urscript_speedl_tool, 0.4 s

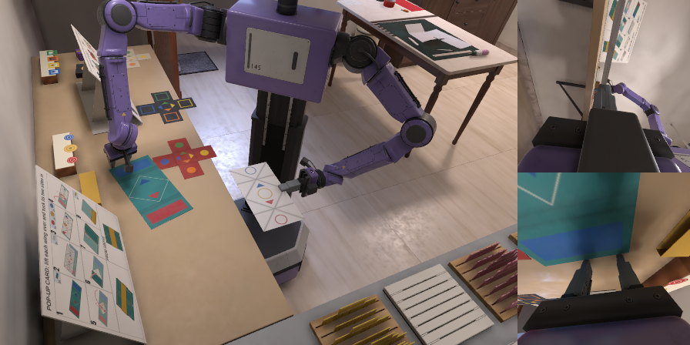R -423 908 1002, -30 88 37, -78 0 -63, 46. L 157 900 900, -91 0 -41, 0 -100 0, 0. Base. Camera 1726, 6 68 73, 100 -8 0

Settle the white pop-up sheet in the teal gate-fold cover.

speedl(in_tool([0.087, -0.012, -0.046, 0.04, -0.01, 0.07]), a=5) # right
rq_move(132) # right
speedl(in_tool([0.000, 0.000, 0.000, 0.00, 0.00, 0.00]), a=5) # left
rq_move(255) # left
set_base([0.000, 0.000, 0.003])
